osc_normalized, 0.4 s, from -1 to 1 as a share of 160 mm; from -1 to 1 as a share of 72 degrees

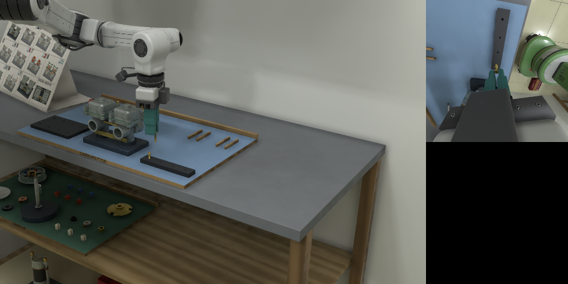R 579 -181 113, 0 0 -100, -95 -30 0, 8. Base. Camera -581 -1080 705, 78 48 -39, 53 -85 2

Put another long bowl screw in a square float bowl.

[0.013, 0.480, 0.311, 0.001, 0.002, 0.175, 1.00, 0.000, 0.000, 0.000]
